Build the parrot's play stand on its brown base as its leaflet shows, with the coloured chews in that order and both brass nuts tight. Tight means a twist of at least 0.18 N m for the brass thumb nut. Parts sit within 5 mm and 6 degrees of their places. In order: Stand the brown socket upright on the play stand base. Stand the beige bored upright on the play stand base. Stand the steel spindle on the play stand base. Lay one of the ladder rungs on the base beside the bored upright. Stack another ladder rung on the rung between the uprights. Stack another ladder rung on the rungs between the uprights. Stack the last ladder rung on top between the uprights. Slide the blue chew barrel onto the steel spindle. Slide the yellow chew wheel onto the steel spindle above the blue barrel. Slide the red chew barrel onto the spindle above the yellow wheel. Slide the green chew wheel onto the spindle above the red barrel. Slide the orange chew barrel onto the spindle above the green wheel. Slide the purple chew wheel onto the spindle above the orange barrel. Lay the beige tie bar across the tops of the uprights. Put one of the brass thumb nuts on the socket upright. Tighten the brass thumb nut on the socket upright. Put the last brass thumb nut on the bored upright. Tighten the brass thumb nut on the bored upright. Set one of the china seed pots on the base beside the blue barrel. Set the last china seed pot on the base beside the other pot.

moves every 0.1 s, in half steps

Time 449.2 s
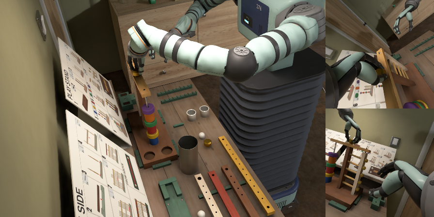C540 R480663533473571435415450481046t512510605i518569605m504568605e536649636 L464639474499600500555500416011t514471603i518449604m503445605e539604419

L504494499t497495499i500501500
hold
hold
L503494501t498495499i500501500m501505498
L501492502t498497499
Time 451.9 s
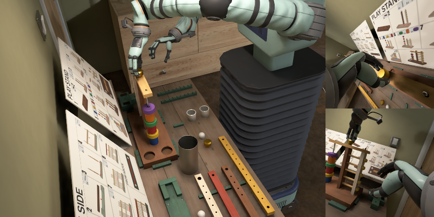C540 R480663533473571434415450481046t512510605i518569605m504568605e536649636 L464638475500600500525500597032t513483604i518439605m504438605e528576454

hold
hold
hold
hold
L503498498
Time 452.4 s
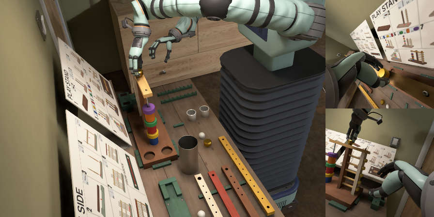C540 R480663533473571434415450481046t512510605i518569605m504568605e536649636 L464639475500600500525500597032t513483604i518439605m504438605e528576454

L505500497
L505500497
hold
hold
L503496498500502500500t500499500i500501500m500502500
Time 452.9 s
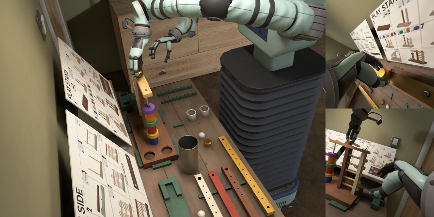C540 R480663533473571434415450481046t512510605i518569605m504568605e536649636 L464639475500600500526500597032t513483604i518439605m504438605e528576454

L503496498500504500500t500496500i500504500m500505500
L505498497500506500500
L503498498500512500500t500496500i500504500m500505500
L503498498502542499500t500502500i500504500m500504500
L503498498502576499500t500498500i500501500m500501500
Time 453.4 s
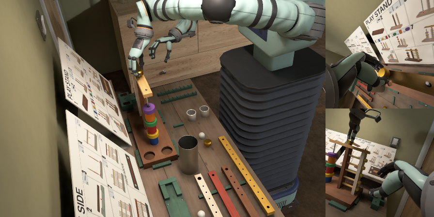C540 R480663533473571434415450481046t512510605i518569605m504568605e536649636 L464639475501600500548500588025t513481604i518443605m504445605e529577449

L505496497501592502500t500491498i499504499m500501499
L505496497501596502500t501485497i499507498m500503499
L503496498501596502500t500486496i499509497m500504498
L503494498503594501500t500486496i500511497m500506498
L503494498503594501500m500506498
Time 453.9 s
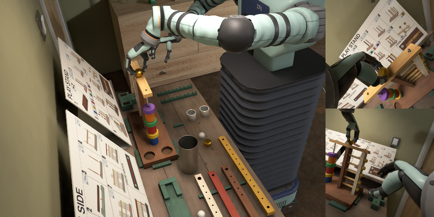C540 R480663533473571434415450481046t512510605i518569605m504568605e536649636 L465639475501600500599499517019t514477604i518444605m503445605e537586425

L503496498501596502500
L502496496501596502500
L501494497502596499500
L501494497502596499500
L500496500503596501500
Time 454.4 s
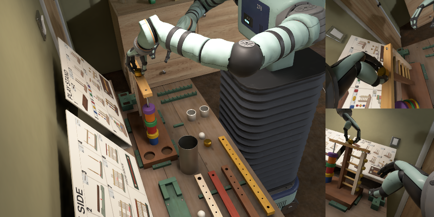C540 R480663533473571435415450481046t512510605i518569605m504568605e536649636 L464639474501600499574499433018t514476603i518445605m503446604e541599416

L501496502503596501500
L503496501503588501500
L503496501503554501500
L503496501500520500500
hold
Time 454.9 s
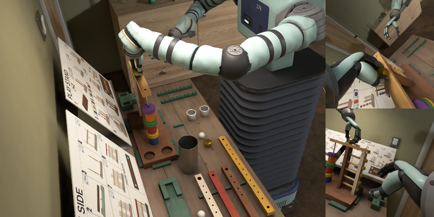C540 R480663533473571434415450481046t512510605i518569605m504568605e536649636 L464639474500600500531500405016t514475603i518446605m503447604e536606423

hold
hold
Lt499488497i499510497m501505498
L503494501
hold
L503494501
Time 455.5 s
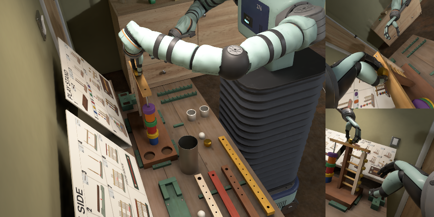C540 R480663533473571435415450481046t512510605i518569605m504568605e536649636 L464639474500600500531500405016t513475604i518446604m504447604e535606423

hold
hold
L504494499500498500500t500491497i500507498m500503499
L504494499500490500500t500497500i500502500m500501500
L503494498500458500500t500501500i500499500m500499500
L504496499500424500500t500501500m500499500
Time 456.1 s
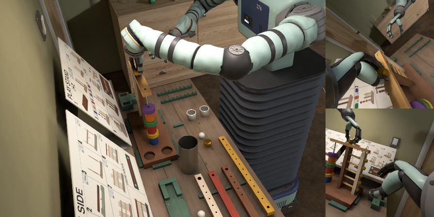C540 R480663533473571434415450481046t512510605i518569605m504568605e536649636 L464639474500600499545499411019t512477604i518445605m504446605e537605421

L504496499500408500500t500501500i500498500m500498500
L504494499501404502500t501502500i500497500m500498500
L506496501501406502500t501504500i500495500m500495500
L504496502500406500500t501505500i500495500m500494499
L501496502500404500500t500505500i500496500m500495499
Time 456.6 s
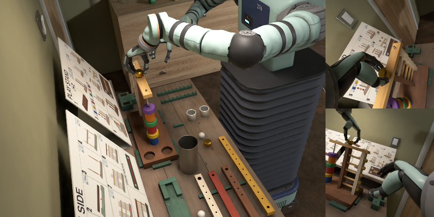C540 R480663533473571435415450481046t512510605i518569605m504568605e536649636 L465639474501600500598499478029t513482604i518440605m504440605e541591418

L501496502500408500500t500502500m500498500
L503500501499430503500
L504504499498452501500
L504504499500462500500
L503504498500468500500
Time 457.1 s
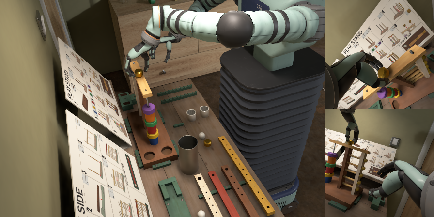C540 R480663533473571434415450481046t512510605i518569605m504568605e536649636 L464640475500600500593500538034t513484604i518438605m504438605e536583428

L504502499498482501500
L503500501500494500500
hold
hold
L503496498
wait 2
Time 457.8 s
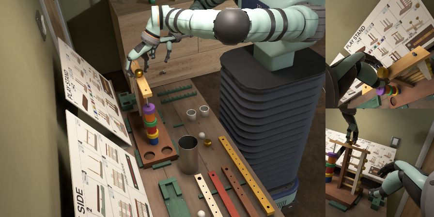C540 R480663533473571434415450481046t512510605i518569605m504568605e536649636 L464641475500600500589500545034t513484604i518438605m504438605e535583430

hold
hold
L503498498
L503500498
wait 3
Lt500495500i500504500m500505500
L504498499499502498500t500489500i500510500m500510500
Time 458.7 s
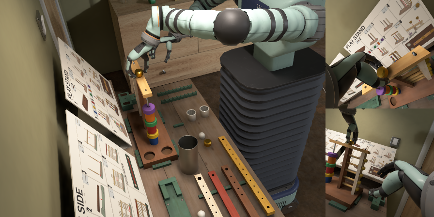C540 R480663533473571434415450481046t512510605i518569605m504568605e536649636 L465641475500600500589500545029t513481604i518440605m504440605e535583430

L503498501499504498500t500489500i500511500m500511500
L503498501500504500500t500490500i500510500m500510500
L503498498500506500500t501493498i499504499m500502499
Lt502481492i499511495m500504497
L503498498501504502500t504470485i499519491m500507495
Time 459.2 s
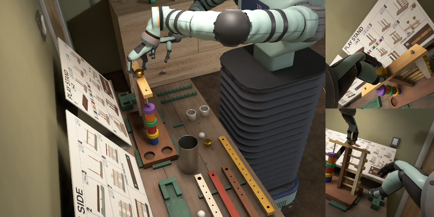C540 R480663533473571434415450481046t512510605i518569605m504568605e536649636 L465641475501600500591499542012t513472604i518447605m503448604e535583429

L503496501501506502500t503471485i499520490m500509495
Lt503472485i497521490m501512495
L504494499500506500500m501513495
L503494498500518500500t504474486i494517493m502515494
L503494498502528499500i494517492m502516493
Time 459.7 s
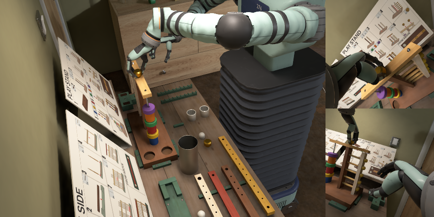C540 R480663533473571434415450481046t512510605i518569605m504568605e536649636 L465641475500600499594500533006t513467602i521451604m502447605e536585427

L503496498502532499500i496520491
L503496498502532499500t505473485i498522490
L505496497502532499500
L504496499502534499500t505472484m501518491
L504496499502534499500
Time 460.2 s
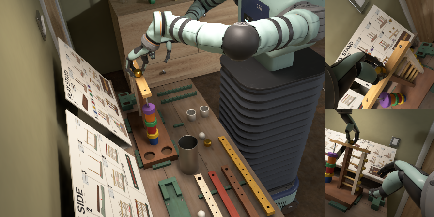C540 R480663533473571435415450481046t512510605i518569605m504568605e536649636 L465641475500600499600500503006t513468602i521452604m503446605e539589421

L503496498502530499500
L503496498502518499500
hold
hold
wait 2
Lt504472484i496519490m502519490
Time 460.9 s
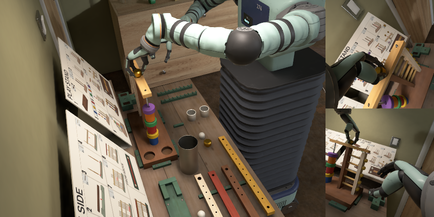C540 R480663533473571435415450481046t512510605i518569605m504568605e536649636 L465641474500600500599500489005t514468602i520452604m502447605e540591419

hold
L506496501
Li498515492m496518491
Lt504475486i499511494m495511496
Li499513494
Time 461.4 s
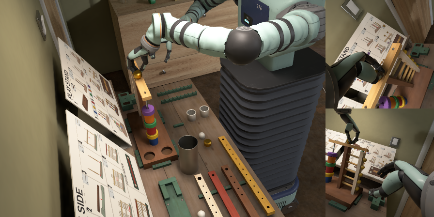C540 R480663533473571434415450481046t512510605i518569605m504568605e536649636 L465641475500600500599500489000t510461600i516458601m507454602e540591419

Lt507476486i500514493m497508497
Lt503515505i501489504m499493502
L501498490t503523506i501481504m500488502
L499498491500496500500t503525505i501479503m500485501
L500498493500494500500i500487501m500484501
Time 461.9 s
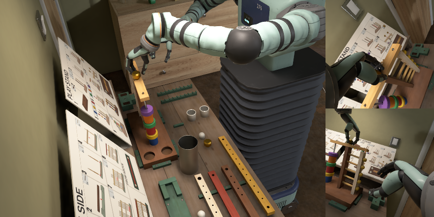C540 R480663533473571434415450481046t512510605i518569605m504568605e536649636 L465641475500600500599500489019t513476604i518444605m504444604e540591419

L501498494500494500500m500487500
L502498499500494500500m500496500
Lm500502500
L504496499498496501500m500504501
L504496499498490501500
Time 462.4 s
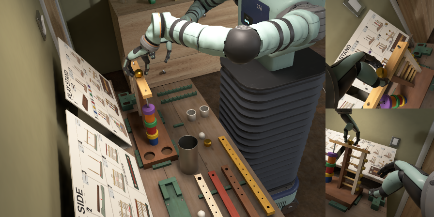C540 R480663533473571434415450481046t512510605i518569605m504568605e536649636 L465641475500600500600500494034t513484604i518438605m504436605e540590419

L503498501500468500500m500502500
L503498501500444500500
L503496501500434500500
L503496501500436500500
L502496499498460501500
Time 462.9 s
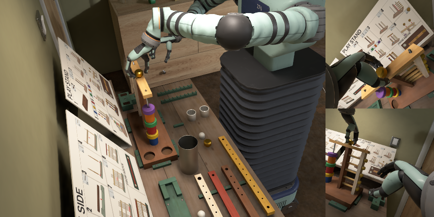C540 R480663533473571435415450481046t512510605i518569605m504568605e536649636 L465641475501600500594499535033t513484604i518438605m504438605e535584428

L502496499498486501500
hold
hold
hold
hold
